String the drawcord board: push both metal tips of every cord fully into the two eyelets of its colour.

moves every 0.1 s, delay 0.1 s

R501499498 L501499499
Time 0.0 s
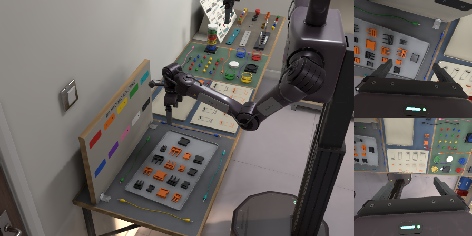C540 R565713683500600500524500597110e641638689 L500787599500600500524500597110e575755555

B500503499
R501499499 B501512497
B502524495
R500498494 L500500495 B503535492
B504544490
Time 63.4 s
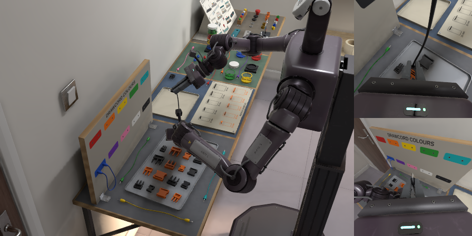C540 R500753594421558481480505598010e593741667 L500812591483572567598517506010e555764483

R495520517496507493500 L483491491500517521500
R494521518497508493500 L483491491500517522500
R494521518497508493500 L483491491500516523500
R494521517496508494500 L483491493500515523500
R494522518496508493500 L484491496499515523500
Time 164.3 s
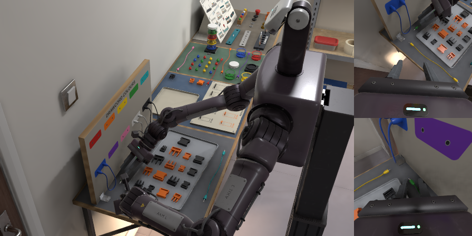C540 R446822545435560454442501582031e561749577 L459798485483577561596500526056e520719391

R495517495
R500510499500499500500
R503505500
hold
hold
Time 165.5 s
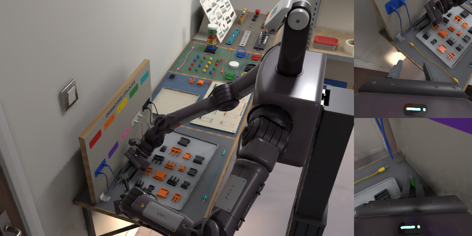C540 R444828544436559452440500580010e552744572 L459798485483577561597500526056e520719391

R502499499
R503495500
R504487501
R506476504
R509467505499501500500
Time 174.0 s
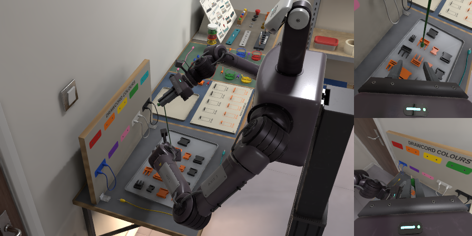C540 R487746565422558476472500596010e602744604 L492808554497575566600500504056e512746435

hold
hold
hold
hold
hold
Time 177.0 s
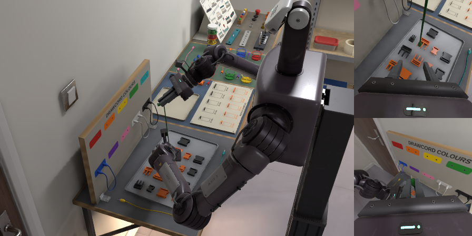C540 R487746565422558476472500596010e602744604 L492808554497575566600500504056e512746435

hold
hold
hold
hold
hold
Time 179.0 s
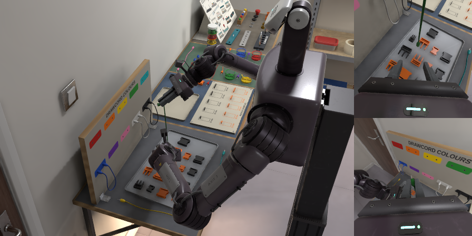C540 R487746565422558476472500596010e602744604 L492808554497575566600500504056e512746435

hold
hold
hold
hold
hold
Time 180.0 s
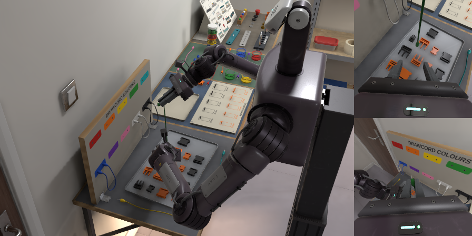C540 R487746565422558476472500596010e602744604 L492808554497575566600500504056e512746435

hold
hold
hold
hold
hold
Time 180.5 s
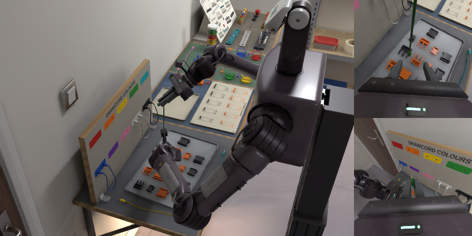C540 R487746565422558476472500596010e602744604 L492808554497575566600500504056e512746435

hold
hold
hold
hold
hold
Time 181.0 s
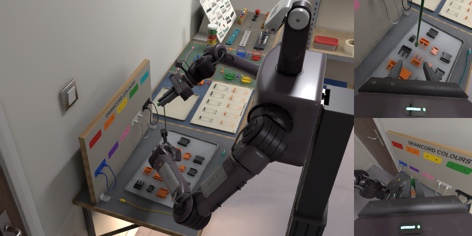C540 R487746565422558476472500596010e602744604 L492808554497575566600500504056e512746435

hold
hold
hold
hold
hold
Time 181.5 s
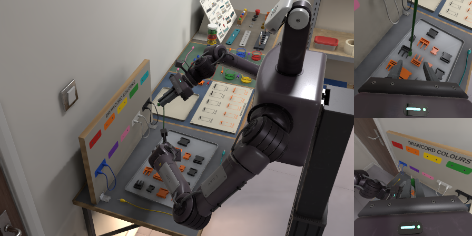C540 R487746565422558476472500596010e602744604 L492808554497575566600500504056e512746435

hold
hold
hold
hold
hold
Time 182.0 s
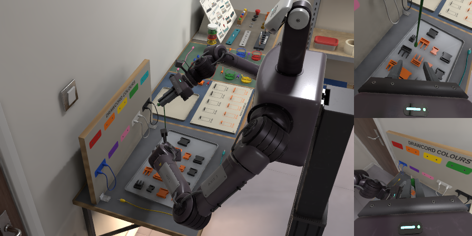C540 R487746565422558476472500596010e602744604 L492808554497575566600500504056e512746435

hold
hold
hold
hold
hold
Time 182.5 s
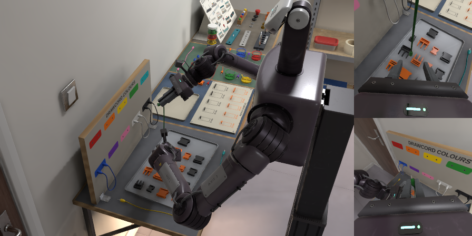C540 R487746565422558476472500596010e602744604 L492808554497575566600500504056e512746435

hold
hold
hold
hold
hold
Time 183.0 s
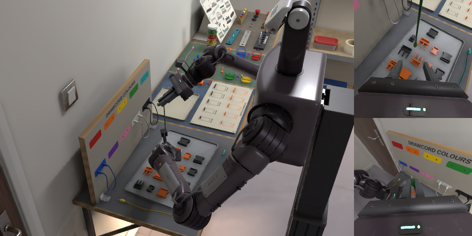C540 R487746565422558476472500596010e602744604 L492808554497575566600500504056e512746435

hold
hold
hold
hold
hold
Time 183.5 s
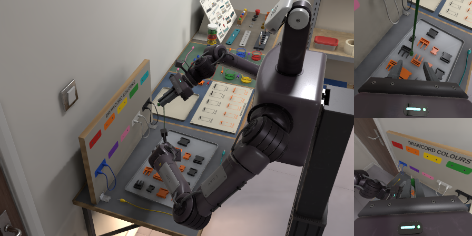C540 R487746565422558476472500596010e602744604 L492808554497575566600500504056e512746435

hold
hold
hold
hold
hold
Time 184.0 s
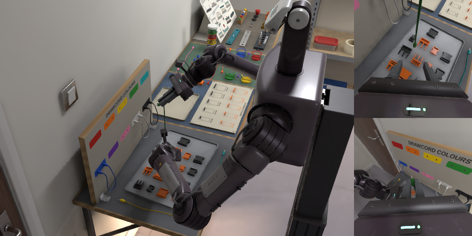C540 R487746565422558476472500596010e602744604 L492808554497575566600500504056e512746435

hold
hold
hold
hold
hold
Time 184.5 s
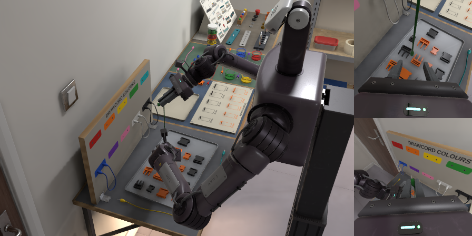C540 R487746565422558476472500596010e602744604 L492808554497575566600500504056e512746435

hold
hold
hold
hold
hold
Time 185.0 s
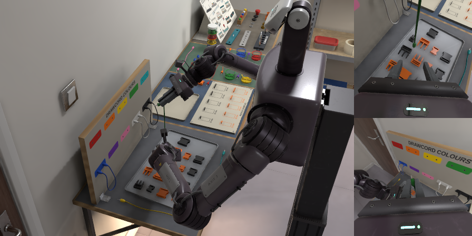C540 R487746565422558476472500596010e602744604 L492808554497575566600500504056e512746435

hold
hold
hold
hold
hold
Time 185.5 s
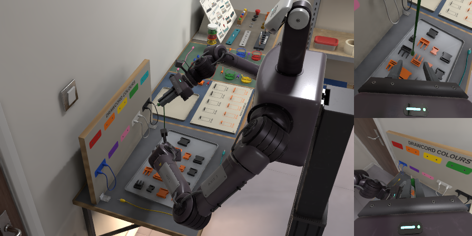C540 R487746565422558476472500596010e602744604 L492808554497575566600500504056e512746435

hold
hold
hold
hold
hold
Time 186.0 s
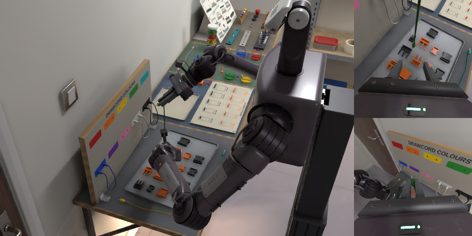C540 R487746565422558476472500596010e602744604 L492808554497575566600500504056e512746435

hold
hold
hold
hold
hold
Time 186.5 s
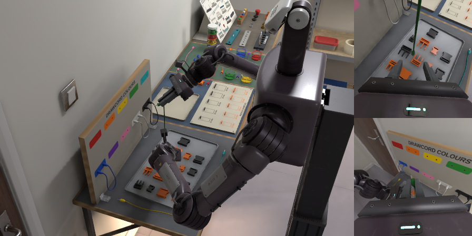C540 R487746565422558476472500596010e602744604 L492808554497575566600500504056e512746435

hold
hold
hold
hold
hold
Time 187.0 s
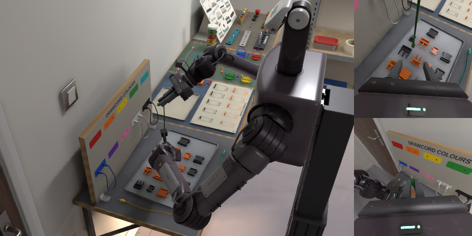C540 R487746565422558476472500596010e602744604 L492808554497575566600500504056e512746435

hold
hold
hold
hold
hold
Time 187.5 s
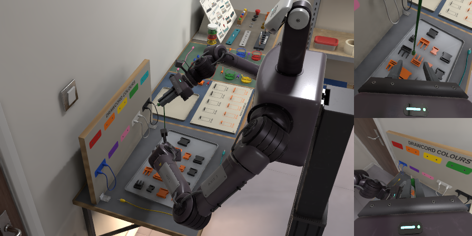C540 R487746565422558476472500596010e602744604 L492808554497575566600500504056e512746435

hold
hold
hold
hold
hold
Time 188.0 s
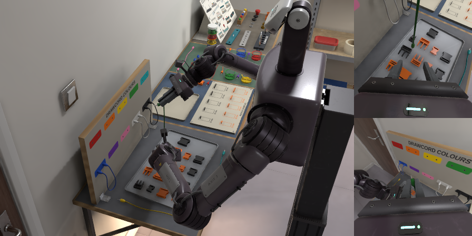C540 R487746565422558476472500596010e602744604 L492808554497575566600500504056e512746435

hold
hold
hold
hold
hold
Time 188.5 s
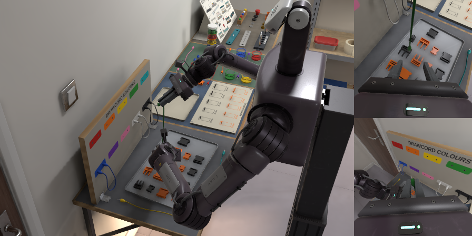C540 R487746565422558476472500596010e602744604 L492808554497575566600500504056e512746435

hold
hold
hold
hold
hold
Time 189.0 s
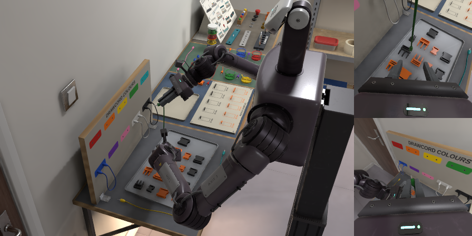C540 R487746565422558476472500596010e602744604 L492808554497575566600500504056e512746435

hold
hold
hold
hold
hold
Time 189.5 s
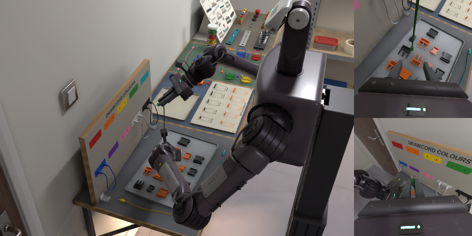C540 R487746565422558476472500596010e602744604 L492808554497575566600500504056e512746435

hold
hold
L500500503500500500470
L499501508
L498502514
L497502519501499499500
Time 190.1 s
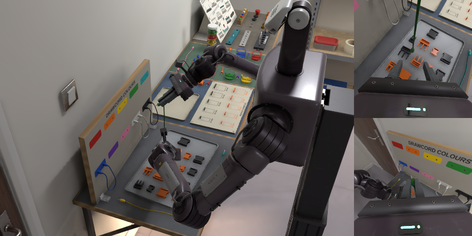C540 R487746565422558477472500596010e602744604 L491809557497575566600500504056e512746439

L498502520
L499502517
R501499498 L499502514
L500502512
L500502508
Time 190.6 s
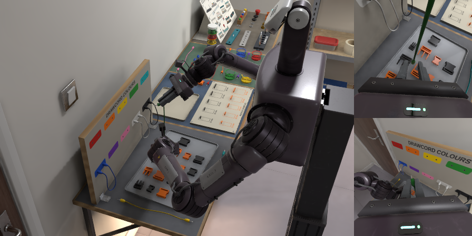C540 R487746565422558476472501596010e602744604 L490811567497575566600499505026e512747449

L500501504500500500474
L500500501
hold
hold
hold
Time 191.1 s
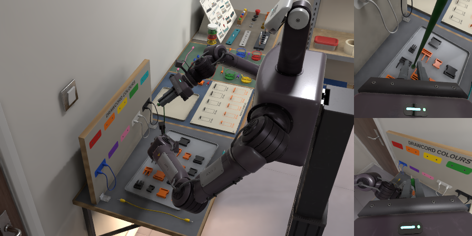C540 R487746565422558476472501596010e602744604 L490811569497575566600499505011e512747450

hold
L500498499500501501500
R500500501500502500500 L498495497501503503500
R499501505499503500500 L495491494502505506500
R497502508498505499500 L491486491504509511500
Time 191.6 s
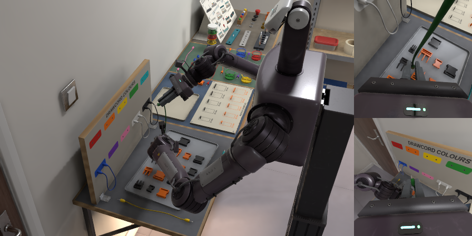C540 R487746566421557478473501596010e602744604 L489810569497574567600502502010e511746449

R496503512498507499500 L486480489505512515500
R495503514498509499500 L484477487505514518500
R495504516498510499500 L483476486505515520500
R495504516498509500500 L483476486505514520500
R496503516497509500500 L483475487505513521500
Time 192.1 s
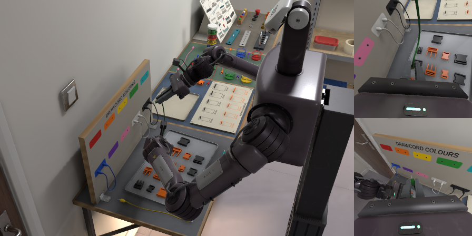C540 R484748574420558487488506599010e603745603 L481799563492566575592534480010e506740437

R496503517497510499500 L484475489505513522500e491484482
R495504517497510499500 L485475492504513522500
R494505519497511500500 L487475498504512522500
R494505521497512500500 L490476505504511523500
R494505522497512500500 L492475510503510524500
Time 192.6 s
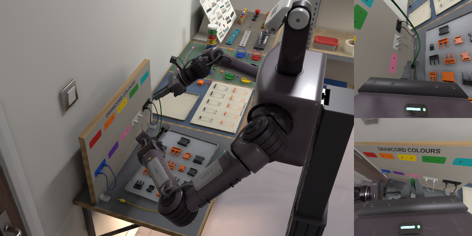C540 R481751584419558499508512599010e604747601 L472786560486554583563570465010e501733430

R493505523496512500500 L493475512502509524500
R493506523496513500500 L493476512502509524500
R493505522497513500500 L493476512502509524500
R491504520497511500500 L493475512502508525500
R489503518497509500500 L494475512501507525500
